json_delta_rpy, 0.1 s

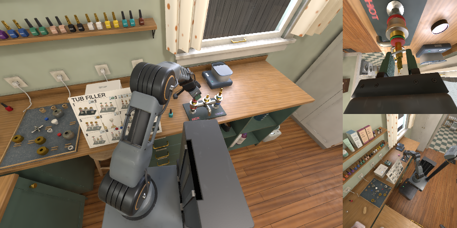R -266 -488 160, -47 -17 -87, 36 -93 -1, 30. Base. Head -95 52. Camera -66 92 739, -5 -61 -79, -100 9 0

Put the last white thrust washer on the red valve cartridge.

{"arm": {"position": {"x": 0.1, "y": 0.1, "z": -5.7}, "grip": 0.29}}
